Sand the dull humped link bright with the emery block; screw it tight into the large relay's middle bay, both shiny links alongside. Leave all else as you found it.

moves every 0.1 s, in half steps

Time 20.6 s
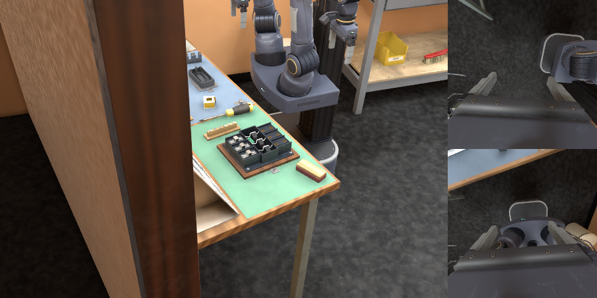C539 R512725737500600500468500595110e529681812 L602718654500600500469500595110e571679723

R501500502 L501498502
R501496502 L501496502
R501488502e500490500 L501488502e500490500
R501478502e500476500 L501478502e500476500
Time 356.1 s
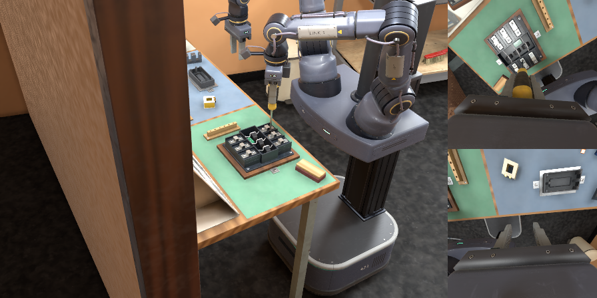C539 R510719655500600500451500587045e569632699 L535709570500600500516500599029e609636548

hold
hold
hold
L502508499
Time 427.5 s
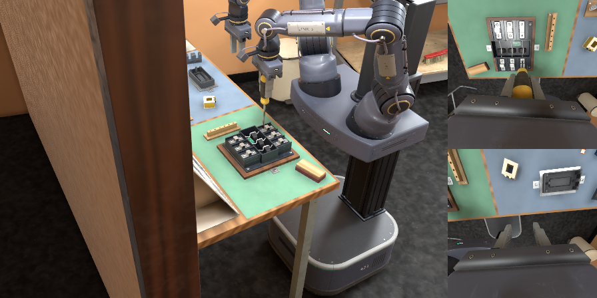C539 R510719655500600500451500587045e569632699 L530710579500600500451500587029e602637552

L503498501498398501500
L503496501498398501500
L501498502501396502500
L500498500501396502500
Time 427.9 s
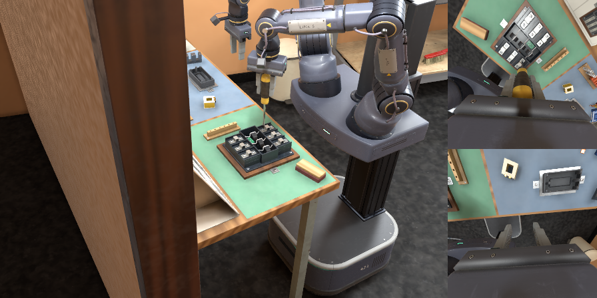C539 R510719656500600500451500587045e569632699 L530710579500600500404500527029e603634557

L502498499500396500500
L502498499500398500500
L500500500500402500500e499498513
L501498502500440500500
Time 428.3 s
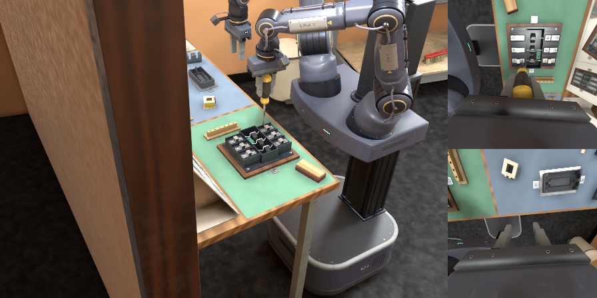C539 R510719656500600500451500587045e569632699 L530710579500600500413500451029e604633561

L502498499498480501500
hold
L504498499500500500500
L503500501
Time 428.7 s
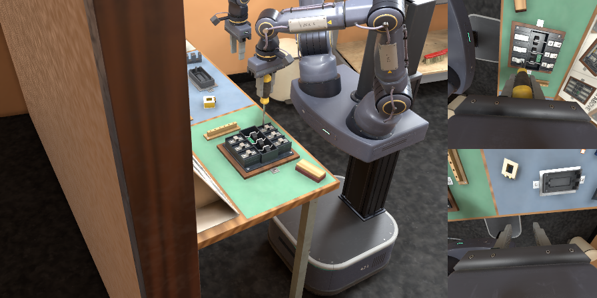C539 R510719655500600500451500587045e569632699 L530710579500600500418500443029e604633561

L503506501
L503512501500508500500
L504508499500544500500
L504504499500584500500
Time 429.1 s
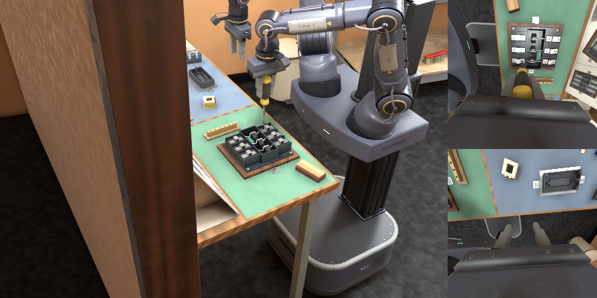C539 R510719656500600500451500587045e569632699 L530711580500600500407500464029e603633560

L504504499500602500500
L504504499500604500500
L504504499500604500500
L504506499500604500500
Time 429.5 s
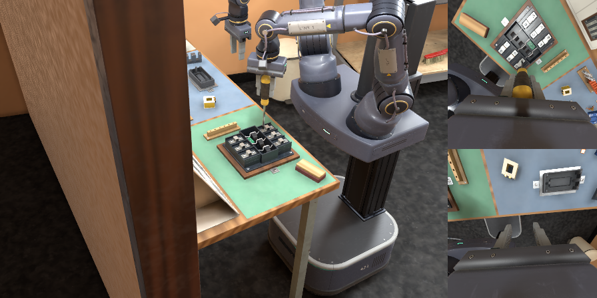C539 R510719656500600500451500587045e569632699 L530711580500600500409500541029e603635557

L503506497500606500500e494510474
L503504497500604500500
L503506497500606500500
L503506497500604500500
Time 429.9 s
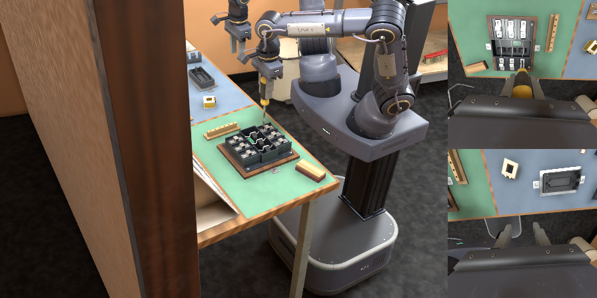C539 R510719656500600500451500587045e569632699 L530711579500600500465500594029e602637552

L501506497501606502500
L501504497501608502500
L502506499499608503500e492516475
L502506499499606503500
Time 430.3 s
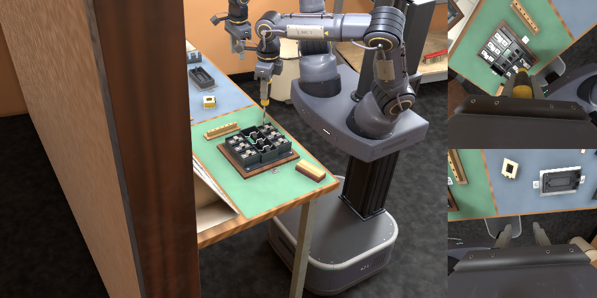C539 R510719656500600500451500587045e569632699 L531711579500600500543500590029e601639547

L499506498500604500500
L499506498500604500500
L500506500501606502500
L502506499501608502500
